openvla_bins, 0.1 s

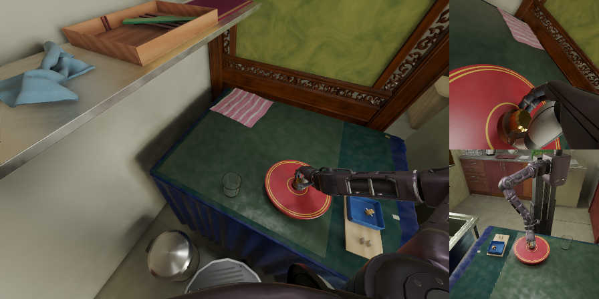R 306 132 695, 1 63 78, 4 -78 63, 37, tips 13 14 105, 20 64 105, 6 64 105, -8 34 54, -18 33 48. Base. Camera 724, 0 -62 -78

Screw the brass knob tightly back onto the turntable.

128 129 128 128 104 97 118 128 128 128 128 128 128 128 128 128 128 128 128 128 128 129 128 128 128
